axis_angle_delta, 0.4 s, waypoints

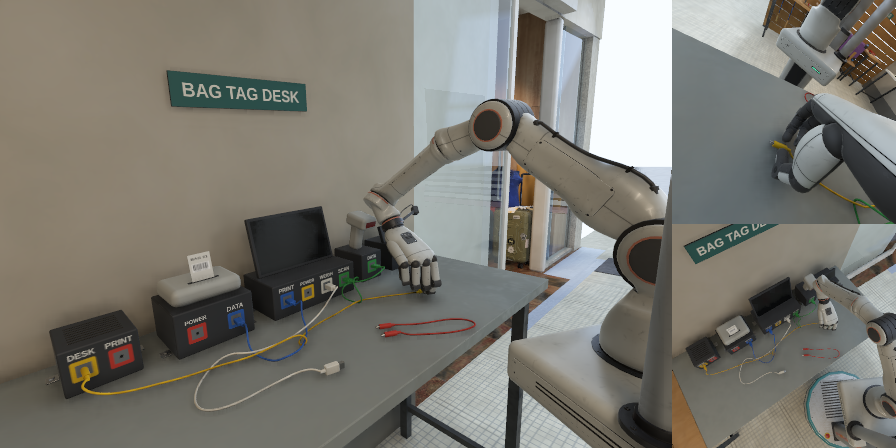R 557 167 854, 5 -8 -100, -98 -22 -3, 5, tips 25 48 155, 25 86 157, 9 62 106, -14 57 94, -30 55 85. Base. Camera -337 626 1268, 95 -23 -20, -25 -97 -5

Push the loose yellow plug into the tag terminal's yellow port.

position: 0.0 0.0 -0.5; rotation: 0.78 -0.58 0.25 0.3; thumb: 0.0 0.0 0.0; index: 0.0 0.0 0.0; middle: 0.0 0.0 0.1; ring: 0.0 0.0 0.0; little: 0.1 0.0 0.0
